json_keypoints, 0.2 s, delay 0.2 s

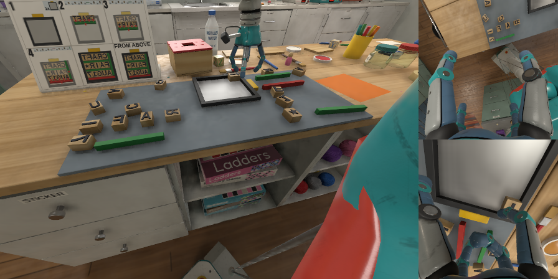R 470 -527 67, -6 -5 -100, 54 -84 1, 68, tips 0 -98 105, 30 0 124, 0 -17 79, -33 0 123. L 488 63 540, -1 0 -100, 0 -100 0, 126, tips 0 73 123, 73 0 123, 0 -73 123, -73 0 123. Base. Head -42 45. Camera 138 -54 274, 53 -47 -71, -67 -74 0
{"right": {"points": [476.9, -521.1, 186.5, 446.6, -489.7, 66.5, 493.5, -563.7, 67.2], "thumb": [0.0, -98.3, 105.2], "index": [30.2, 0.0, 123.6], "middle": [0.0, -17.2, 79.1], "ring": [-33.1, 0.0, 123.0]}, "left": {"points": [488.8, 62.9, 659.8, 488.1, -10.1, 539.8, 487.9, 136.0, 539.8], "thumb": [0.0, 72.7, 123.1], "index": [72.8, 0.0, 123.1], "middle": [0.0, -72.8, 123.1], "ring": [-72.8, 0.0, 123.1]}, "base": [0.0, 0.0, 0.000], "head": [-0.732, 0.784]}

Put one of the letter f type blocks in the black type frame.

{"right": {"points": [401.2, -534.9, 186.1, 405.8, -491.3, 66.0, 388.3, -577.4, 66.2], "thumb": [0.0, -97.6, 105.2], "index": [29.4, 0.0, 123.9], "middle": [0.0, -17.3, 78.9], "ring": [-33.3, 0.0, 123.8]}, "left": {"points": [488.3, 62.9, 660.0, 487.8, -10.1, 540.0, 487.5, 136.0, 540.1]}}
